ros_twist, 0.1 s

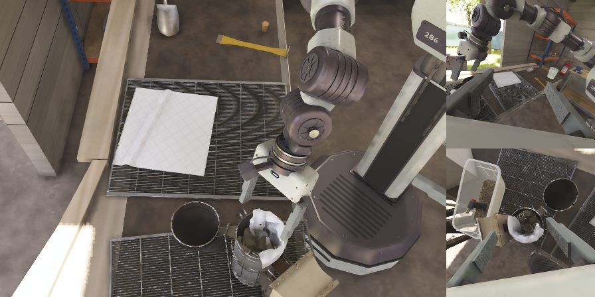R 724 -30 292, 38 10 -92, -5 -99 -13, 98. L 488 137 418, 5 -99 -11, -100 -5 -4, 104. Camera 1034 143 1056, -39 -37 -84, -71 70 3

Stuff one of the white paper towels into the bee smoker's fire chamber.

right_twist: {linear: {x: 0.000, y: 0.000, z: 0.000}, angular: {x: 0.00, y: 0.00, z: 0.00}}
right_gripper: {position: 0.104}
left_twist: {linear: {x: 0.000, y: 0.000, z: 0.000}, angular: {x: 0.00, y: 0.00, z: 0.00}}
left_gripper: {position: 0.104}
